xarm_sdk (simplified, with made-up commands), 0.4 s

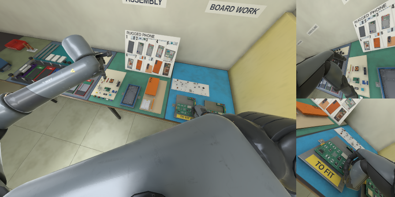R 220 -395 21, 0 -2 -100, 87 -49 1, 0, tips 17 39 106, 24 49 107, 6 44 66, -13 41 58. L 581 78 268, 0 0 -100, -100 0 0, 96, tips 17 13 122, 29 -106 123, 6 -107 125, -18 -107 121. Base. Camera 110 -21 676, 45 -16 -88, -34 -94 0
right.set_servo_cartesian([220.5, -394.9, 20.8, 179.5, 0.7, 60.8])
right.set_gripper_position(0)
right.move_thumb(16.7, 38.9, 105.9)
right.move_index(24.2, 49.2, 107.3)
right.move_middle(5.6, 44.0, 65.5)
right.move_ring(-13.4, 41.4, 57.7)
left.set_servo_cartesian([580.9, 78.4, 268.0, -180.0, 0.0, -90.0])
left.set_gripper_position(850)
left.move_thumb(16.9, 12.6, 122.0)
left.move_index(29.1, -106.0, 123.5)
left.move_middle(5.6, -106.9, 124.6)
left.move_ring(-18.0, -107.0, 121.0)
base.move(0.0, 0.0, 0.0)

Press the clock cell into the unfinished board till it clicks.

right.set_servo_cartesian([220.5, -395.8, 25.8, 179.6, 1.0, 60.6])
right.move_thumb(18.0, 41.8, 105.7)
right.move_index(24.2, 46.9, 106.4)
right.move_middle(5.6, 44.8, 64.3)
right.move_ring(-13.5, 42.9, 57.3)
left.set_servo_cartesian([581.7, 77.9, 268.0, -180.0, 0.0, -90.0])
